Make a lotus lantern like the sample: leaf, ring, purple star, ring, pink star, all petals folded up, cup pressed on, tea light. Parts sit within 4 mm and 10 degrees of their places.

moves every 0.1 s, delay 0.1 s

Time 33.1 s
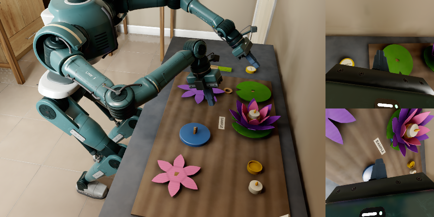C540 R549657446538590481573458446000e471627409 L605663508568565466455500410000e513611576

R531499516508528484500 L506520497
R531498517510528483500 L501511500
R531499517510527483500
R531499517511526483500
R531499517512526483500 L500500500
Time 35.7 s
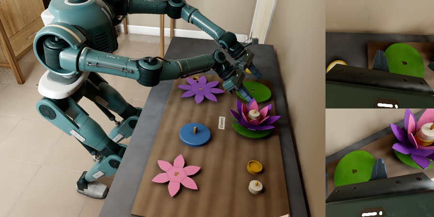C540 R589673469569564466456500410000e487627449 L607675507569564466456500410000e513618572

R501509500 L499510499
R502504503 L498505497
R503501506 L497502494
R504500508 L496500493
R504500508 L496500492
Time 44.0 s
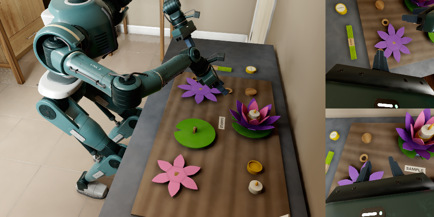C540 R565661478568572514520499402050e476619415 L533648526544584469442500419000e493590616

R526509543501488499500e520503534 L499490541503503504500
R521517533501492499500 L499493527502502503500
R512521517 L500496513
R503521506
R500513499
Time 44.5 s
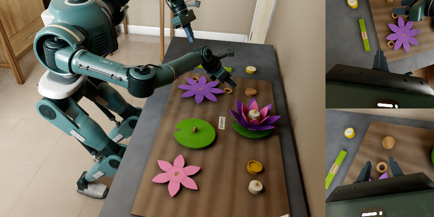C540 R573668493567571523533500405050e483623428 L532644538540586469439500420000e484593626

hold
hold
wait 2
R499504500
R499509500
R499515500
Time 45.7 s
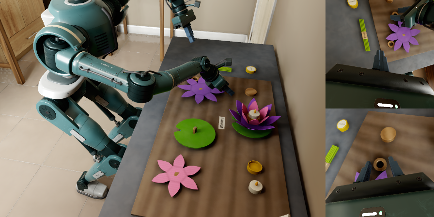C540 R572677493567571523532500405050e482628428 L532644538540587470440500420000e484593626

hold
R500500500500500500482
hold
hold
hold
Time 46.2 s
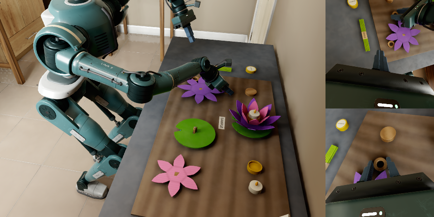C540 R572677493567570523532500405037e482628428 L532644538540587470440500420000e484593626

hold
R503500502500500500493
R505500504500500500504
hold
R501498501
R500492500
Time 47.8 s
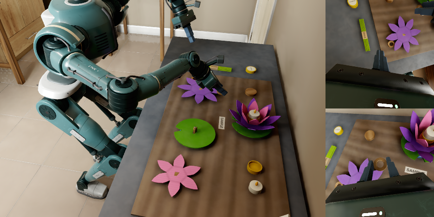C540 R557661467569570516523500403037e468619404 L532644538540587470440500420000e484593626

R468495452500505501500
R469495452500505500500e457493468
R468495451500506500500
R468494452500506500500
R468497453500506501500
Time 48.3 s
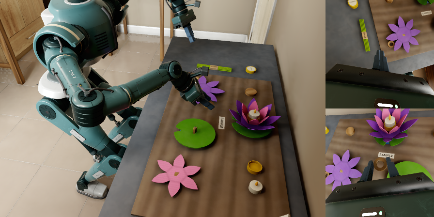C540 R541658441570570509513500401037e446617387 L532644538540587470440500420000e484593626

R471502455500505500500
R474509460500504500500
R484515476
R493517490
R499512498
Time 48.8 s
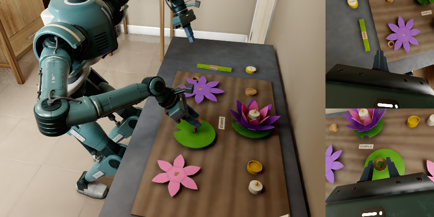C540 R531663425571571505507500400037e429618381 L532644538540587470440500420000e484593626

hold
hold
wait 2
R500503500
R500505500
R500507500
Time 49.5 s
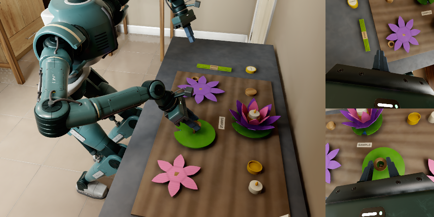C540 R531665425571571505507500400037e429618381 L532644538540587470440500420000e484593626

R500508499
R500511499500501500500e501501500
R500512500e502499500
R500511501e503501501
R500509500e502503501
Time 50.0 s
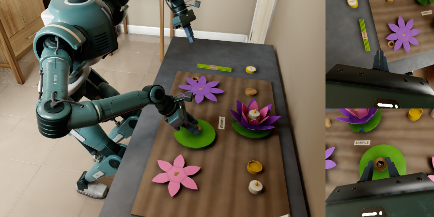C540 R531670425571571505507500400037e430619382 L532644538540587470440500420000e484593626

R500505500
R500501500500500500510
hold
hold
R500500500
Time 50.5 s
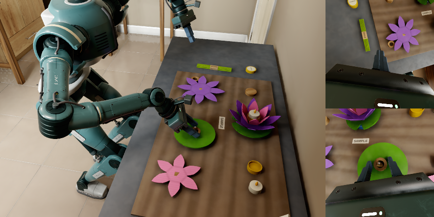C540 R531672425571571505507500400047e430620382 L532644538540587470440500420000e484593626

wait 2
R500493500
R500486502
R500480508
R500480517500499501540
R500483533499498504540
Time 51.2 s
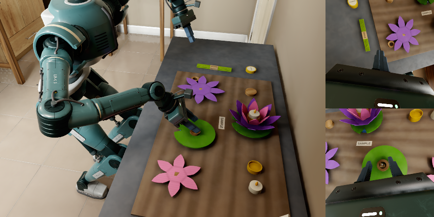C540 R531665428570571505507500400053e431618382 L532644538540587470440500420000e484593626

R499490546499497506540
R499494552499497507536e539497513
R499496552499497507500e541494516
R499496553499497506500
R498497553499496506500
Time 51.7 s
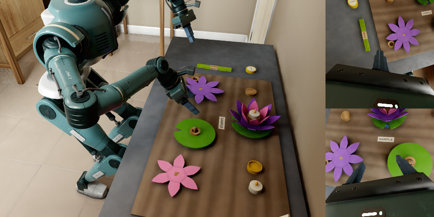C540 R530661454562578507512499401097e451616390 L532644538540587470440500420000e484593626

R499496553499496506500
R499497552500497506500
R499498553500497507500e539495534
R499502550500496507500e535494535
R499510542499497505500
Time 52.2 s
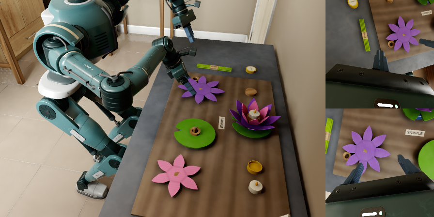C540 R528660482551585510519500402098e471614407 L532644538540587470440500420000e484593626

R499518531500498503500
R500520516
R500518505
R500510501
hold
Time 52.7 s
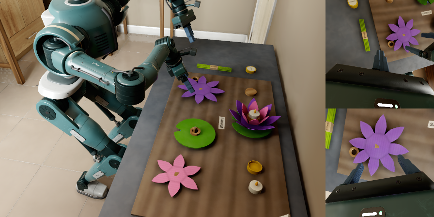C540 R528669490549587510520500402098e476618414 L532644538540587470440500420000e484593626

hold
R500500499
hold
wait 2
R500505501
R500510501500501500500
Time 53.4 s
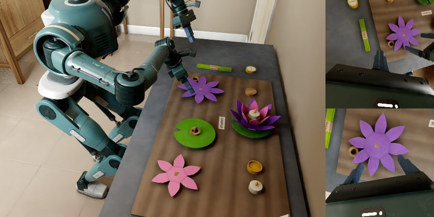C540 R528669490549587511520500402098e476619414 L532644538540587470440500420000e484593626

R500514501
R500516501
R500514501
R500510501
hold
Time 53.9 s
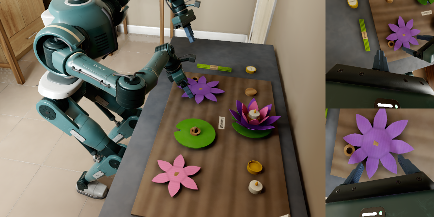C540 R528676491549587510520500402098e476623415 L532644538540587470440500420000e484593626

hold
hold
R500500499500500500497
hold
R500500500500500500497
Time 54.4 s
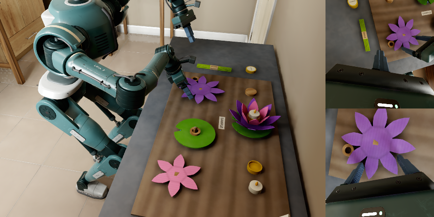C540 R528677491549587510520500402095e476623414 L532644538540587470440500420000e484594626

hold
R500500500500500500497
R500500500
R500500500500500500497
hold
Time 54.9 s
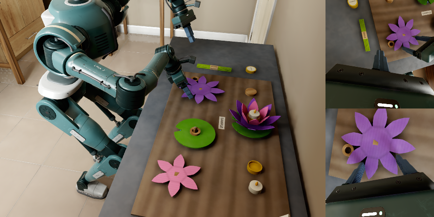C540 R528677491549587510520500402087e476623414 L532644538540587470440500420000e484593626

R500500500500500500497
hold
R500497500
R500492500500500500496
R500482498500500500508
R499470495
R498464487
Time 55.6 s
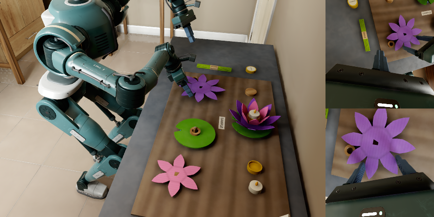C540 R528672490549587510520500402086e476619413 L532644538540587470440500420000e484594626

R495465475e485477479
R493473462e475482470
R490483455500499500500
R489493451
R489499449
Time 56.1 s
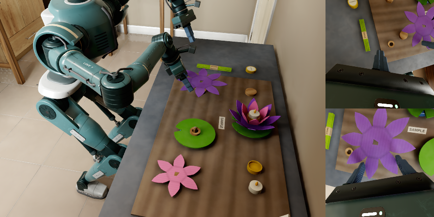C540 R525657473549586511520500402086e462613398 L532644538540587470440500420000e484593626

R490500449
R490500450500499501500 L500500500
R490501450
R490501449500499500500
R490501449
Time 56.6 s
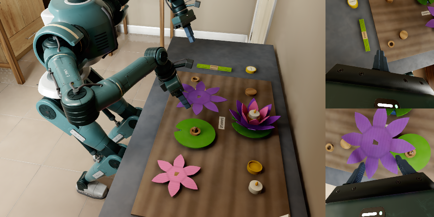C540 R520657446549587511522500402086e439614384 L532644538540587470440500420000e484593626

R490503450e459497488
R491509456
R493517465500500500500
R495521477
R497519489
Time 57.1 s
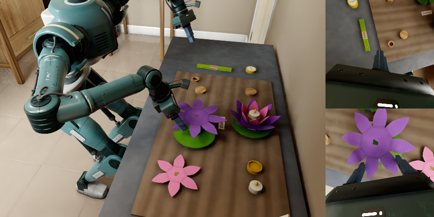C540 R516662423549587511522500402086e423614380 L532644538540587470440500420000e484593626

R499512498500500500500
R500506501
hold
hold
R500500500
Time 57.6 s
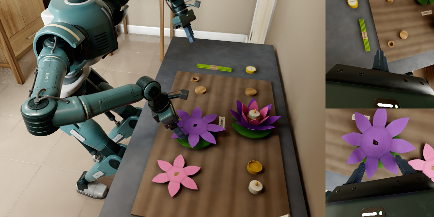C540 R516667422549587511522500402086e423615380 L532644538540587470440500420000e484593626

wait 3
R500501500
R500503499
R500504499
R500504499
R500504500
R500504500
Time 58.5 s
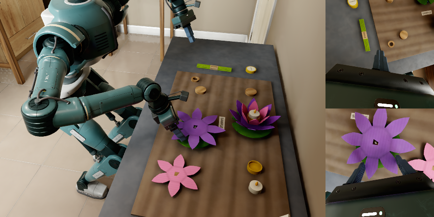C540 R516669421549587511522500403086e423616380 L532644538540587470440500420000e484593626

R500503500
R500503500
hold
hold
hold
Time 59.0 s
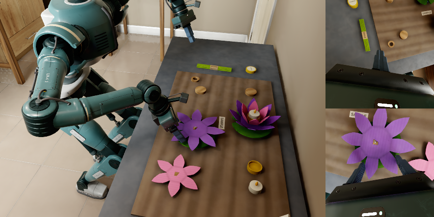C540 R516670421549587511522500403086e423616380 L532644538540587470440500420000e484593626

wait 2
R500502500
R500505500
R500507500
R500506500
hold
R500501500500499500513
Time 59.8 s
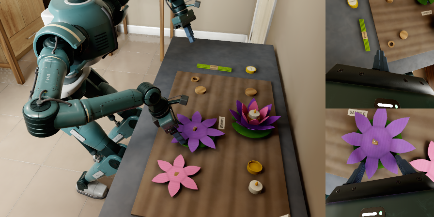C540 R516672421549587511522500403086e423617380 L532644538540587470440500420000e484593626

hold
R500500500500500500500
hold
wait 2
R500493500 L502500506
R501486503500500500460 L504500514500499500500
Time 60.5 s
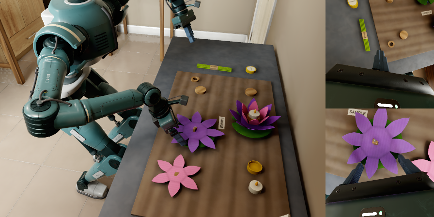C540 R516672421549587511523500403099e423617380 L532644539540587470440500420000e484593626

R505482517501498499460 L507500527500497500500
R509484533501497498460 L509500538500496500500
R512489545501495497465 L511500543500495500500
R514493551502494496500e535500509 L511500542500495500500
R515497554502493496500e538500511 L508500532
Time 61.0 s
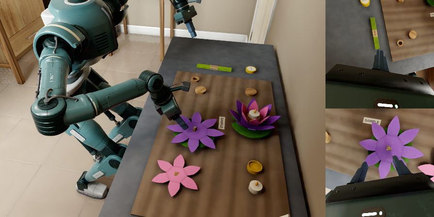C540 R520665436551585516528501404063e434616382 L536644556542586472445500417000e472601636

R515497553502494496500 L505500520501498500500
R514498553502494496500 L503500509
R514497553502494496500 L501500503
R515497554502494496500
R515497553502494496500e539504526
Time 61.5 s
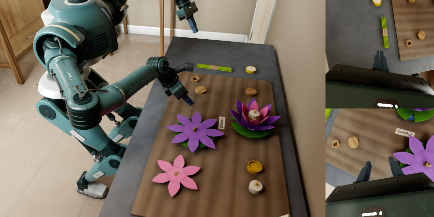C540 R526663465554580525539502408050e454619392 L538644563542587474447500415000e469603638

R515498553502494496500e537502527
R514497553501494495500
R514497554501494495500
R515497554502494495500
R515499553502494495500
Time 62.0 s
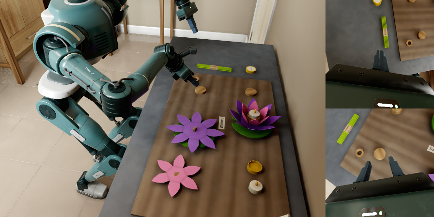C540 R533662493557575533549501413050e472621409 L538645563542587474447500415000e469603638

R514501552502494495500e525504535
R511509544502495496500
R508518532501497497500
R505522517
R502519505
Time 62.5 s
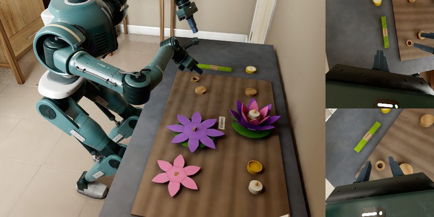C540 R538667516559571539556500417050e480627424 L538644563542587474447500415000e469603638

R500511499
hold
R500500500
hold
hold
R499504500
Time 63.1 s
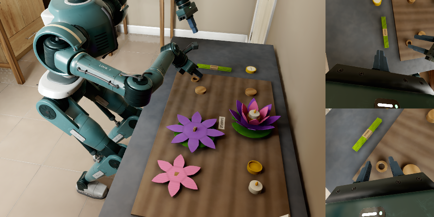C540 R539670516559571539556500417050e480628424 L538644563542587474447500415000e469603638

R499509499
R499514499
R500515499
R500513500
R500509500
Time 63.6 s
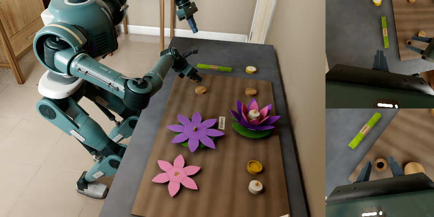C540 R538677516559571539556500417050e479632424 L538644563542587474447500415000e469603638

hold
R500501500
R500501500500500500482
hold
hold
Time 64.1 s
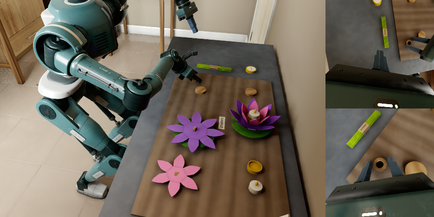C540 R539677516559570539555499417038e479633424 L538644563542587474447500415000e469603638

hold
R499500501
R499494500
R499487496500500501496
R499482480500503501500e495486484
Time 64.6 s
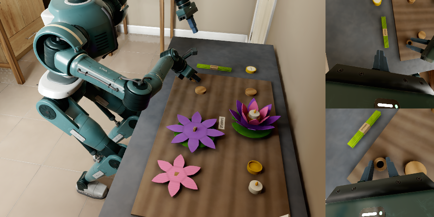C540 R538675515559571539556500417035e479631423 L538645563542587474447500415000e469603638

R497482463500506501500e488485473
R495485451500508501500e480488465
R494489446499509501500e476492465
R495491445499509500500e473491465
R495491444500509500500e471491468 L500500500
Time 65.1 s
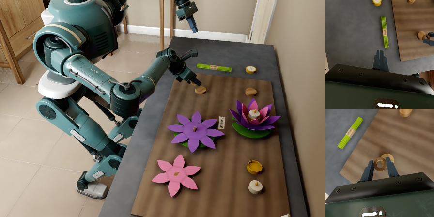C540 R536668491563572531544500410035e469625406 L538645563542587474447500415000e469603638

R494491444500510501500e468491468
R494492445500510501500e468491472
R494492445499509500500e466492474
R495491444499509500500e465490476
R494491444500509500500
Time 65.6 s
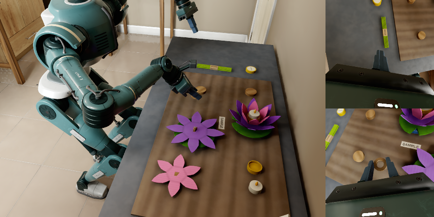C540 R534663461567572519528500404035e452621391 L538644563542587474447500415000e469603638

R494492445500510500500
R494492445500510499500
R494493445500510499500
R495499447500509499500
R495507455500507499500
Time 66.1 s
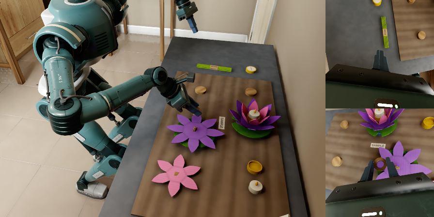C540 R532660432570571508511500401035e433618382 L538644563542587474447500415000e469603638

R497514472500504500500
R499516489500502500500e496499499
R500511498e502500501
hold
hold
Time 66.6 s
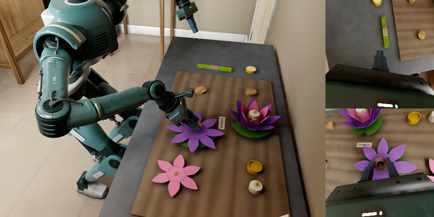C540 R531665425571571505507500400035e430619381 L538644563542587474447500415000e469603638

hold
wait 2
R500503500
R499506500
R499508500
R500508500
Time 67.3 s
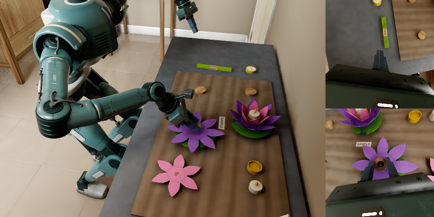C540 R531667425571571505507500400035e430619381 L538644563542587474447500415000e469603638

R500509500
R500509500
hold
R500501500500500500511
hold
